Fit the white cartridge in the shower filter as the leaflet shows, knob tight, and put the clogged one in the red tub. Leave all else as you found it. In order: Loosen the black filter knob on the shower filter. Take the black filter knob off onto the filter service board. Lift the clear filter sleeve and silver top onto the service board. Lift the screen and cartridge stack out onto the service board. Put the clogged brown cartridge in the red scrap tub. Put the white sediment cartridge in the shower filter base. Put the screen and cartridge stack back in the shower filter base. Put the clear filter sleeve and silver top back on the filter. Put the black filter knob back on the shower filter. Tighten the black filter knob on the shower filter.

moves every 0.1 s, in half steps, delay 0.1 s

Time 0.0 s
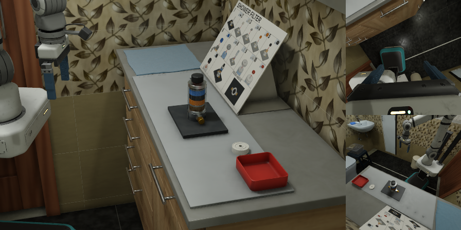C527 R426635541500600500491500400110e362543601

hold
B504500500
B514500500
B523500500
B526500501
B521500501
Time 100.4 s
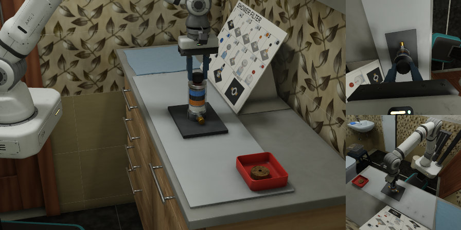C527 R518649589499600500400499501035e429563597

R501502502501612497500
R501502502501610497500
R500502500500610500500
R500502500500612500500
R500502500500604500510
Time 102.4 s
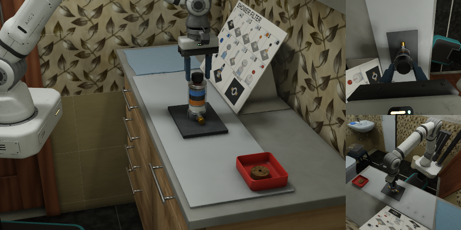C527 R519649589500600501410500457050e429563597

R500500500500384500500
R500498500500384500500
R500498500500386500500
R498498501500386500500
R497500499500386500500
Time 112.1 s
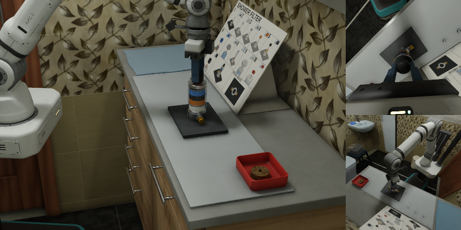C527 R519649589500600500535500594035e429563597

hold
hold
R500500500500546500500
R500500500500592500500
R500500500502614499500
R501500502502614499500
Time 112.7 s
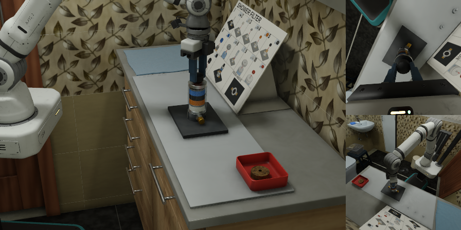C527 R519649589500600500577500564035e429563597

R501500502502614499500
R501500502502614499500
R501500502502616499500
R501500502502616499500
R501500502502616499500
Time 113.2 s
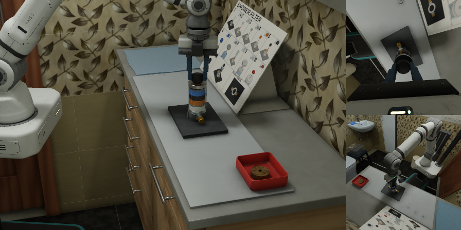C527 R518649589499600499595500468035e429563597

R501500502502614499500
R503500501502614499500
R503500501502616499500
R503500501502616499500
R503500501501614497500
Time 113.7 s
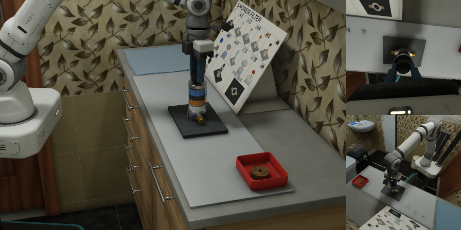C527 R518649589499600500521500402035e430563597

R503500501501614497500
R503500501502616499500
R503500501502616499500
R503500501502614499500
R503500501502614499500
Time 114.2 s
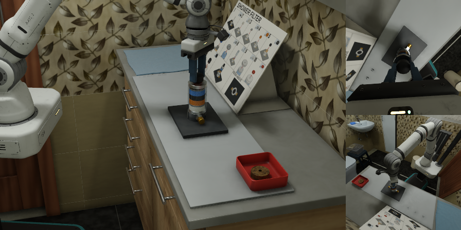C527 R518649590499600500428499431035e429563597

R502500499502616499500
R502500499502616499500
R502500499501616497500
R502500499501614497500
R502500499501614497500
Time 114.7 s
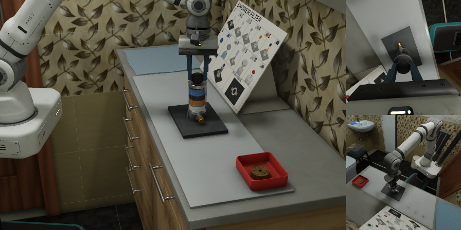C527 R519649590499600500404499527035e429563597

R502500499499614498500
R502500499499616498500
R502500499499616498500
R500500500500608500510
R500500500500568500508
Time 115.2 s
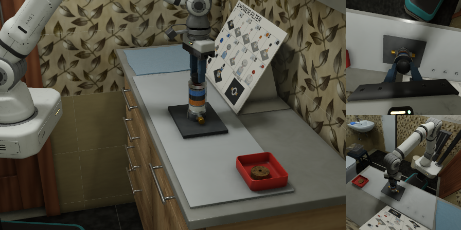C527 R519650589500600500471500596035e430563597

R500500500499528498500
hold
R500500500500492500507
R500500500500452500500
R500500500500412500500
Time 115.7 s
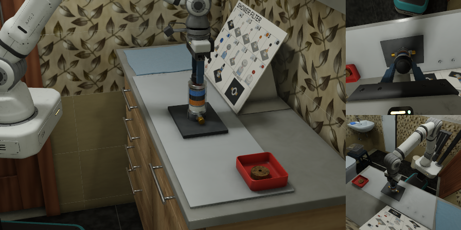C527 R519650589500600500471500596050e429563597

R500498500500390500500
R500498500500386500500
R500500500500386500500
R497500499500386500500
R497500499500386500500
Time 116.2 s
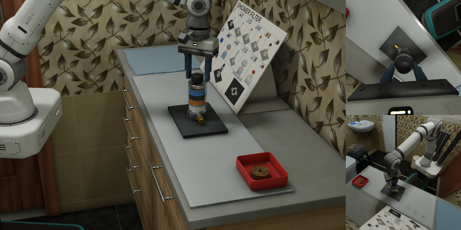C527 R519650589500600500404500527050e429563597

R500500500500384500500
R500500500500384500500
R500500500499386498500
R500498500499386498500
R500498500498384501500
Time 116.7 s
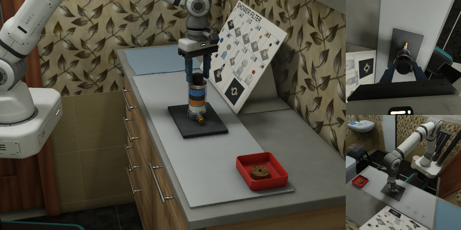C527 R519650589501600500427501432050e429563597

R500500500498384501500
R500500500500386500500
R498500501500386500500
R500500500500386500500
R500500500500386500500
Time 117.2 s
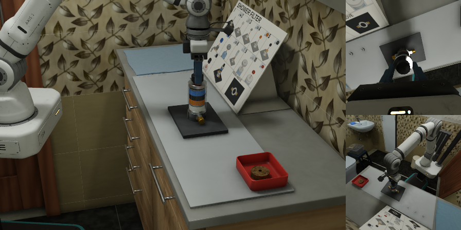C527 R519650590500600500521500402050e430563597

R500498500499386498500
R499498498499384498500
R500500500498384501500
R500500500498386501500
R500500500500386500500
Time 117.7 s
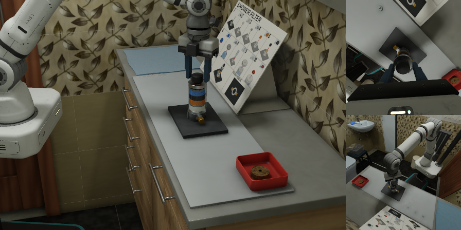C527 R519650589499600500595501468050e430563597

R498498501500386500500
R500500500499386498500
R500500500499384498500
R499500498500384500500
R499500498500386500500
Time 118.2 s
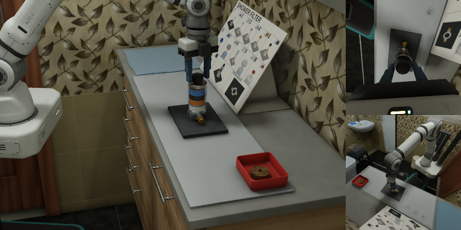C527 R519650589500600500576500565050e429563597

R500500500500394500500
R499498503500430500500
hold
R500500500
R499500498500500500474
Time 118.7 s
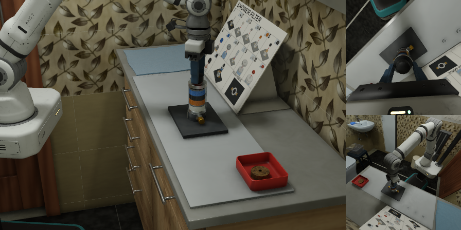C527 R519650589500600500535500594050e429563597

hold
R500500500
hold
hold
hold
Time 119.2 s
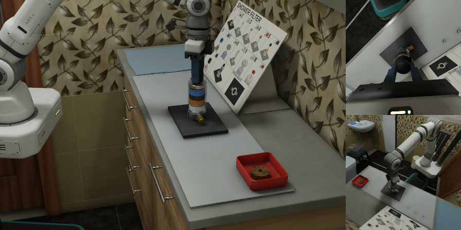C527 R519650589500600500535500594035e429563597

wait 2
R500500500500546500500
R500500500500592500500
R500500500500614500500
R501500502500614500500
R501500502500614500500
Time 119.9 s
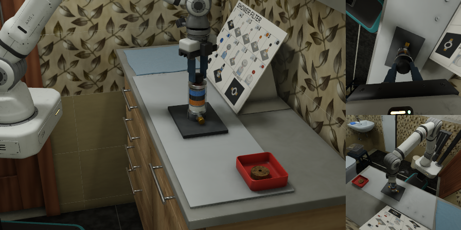C527 R519650589500600500592500538035e429563597

R501500502500616500500
R501500502500616500500
R501500502502614499500
R501500502502614499500
R501500502502616499500
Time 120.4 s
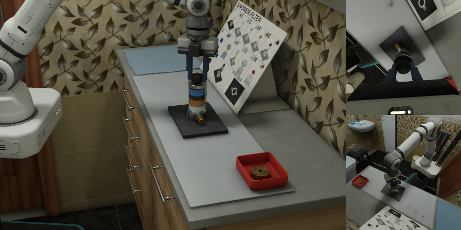C527 R518650589500600500586500449035e429563597

R503500501500616500500
R503500501500614500500
R503500501502614499500
R503500501502616499500
R503500501502616499500
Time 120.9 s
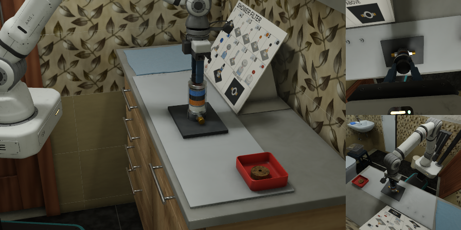C527 R518650589499600500501500400035e429563597

R503500501502614499500
R503500501502614499500
R503500501502616499500
R503500501502616499500
R503500501502614499500
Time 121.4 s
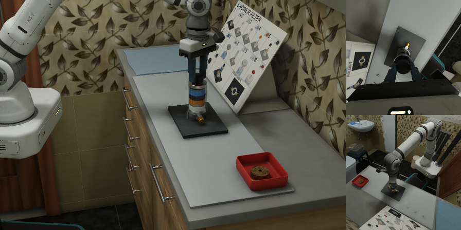C527 R518650589499600500415499448035e430563597

R502500499502614499500
R502500499501616497500
R502500499501616497500
R502500499501614497500
R502500499499614498500
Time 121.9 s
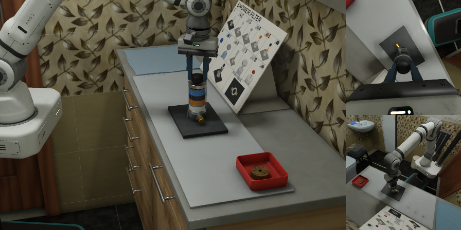C527 R519650589500600500411500546035e430563597

R502500499499616498500
R502500499499616498500
R502500499500606500510
R500500500499568498508
R500500500499528498500
